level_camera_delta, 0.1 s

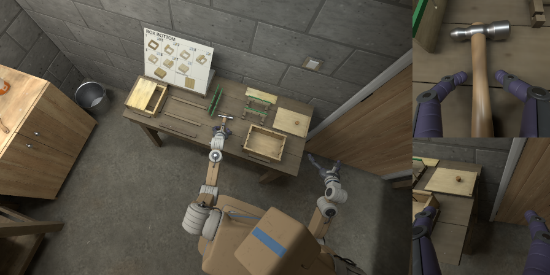R 596 1180 270, 18 57 80, 98 0 -22, 126, tips 0 -75 146, 0 73 146. L 89 1368 511, 17 74 65, 97 0 -25, 40, tips 0 28 146, 0 -28 146. Base. Camera 1385, -1 95 31, 100 1 0

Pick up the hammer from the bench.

R500500500t500500500i500500500 L500502500500500500500t500500500i500500500 B500500500
